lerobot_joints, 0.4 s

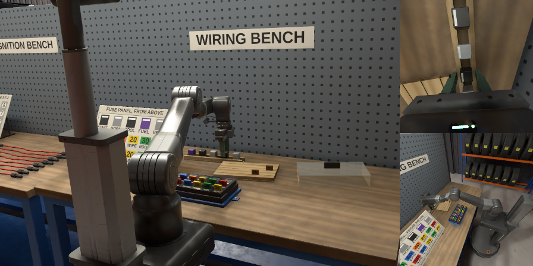R joints -16 80 17 0 82 101, 819 142 44, 0 0 -100, 100 8 0, 43. Torso joints 541. Base. Camera -820 -650 659, 84 47 -27, 47 -88 -6
{"j1.pos": -15.5, "j2.pos": 80.1, "j3.pos": 17.2, "j4.pos": -0.2, "j5.pos": 82.4, "j6.pos": 101.1, "grip.pos": 39, "t1.pos": 541.4, "forward.pos": 0.0, "left.pos": 0.0, "turn_left.pos": 0.0}

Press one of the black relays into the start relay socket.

{"j1.pos": -15.5, "j2.pos": 80.7, "j3.pos": 17.0, "j4.pos": -0.2, "j5.pos": 82.0, "j6.pos": 101.1, "grip.pos": 14, "t1.pos": 541.5, "forward.pos": -0.1, "left.pos": 0.2, "turn_left.pos": 0.0}
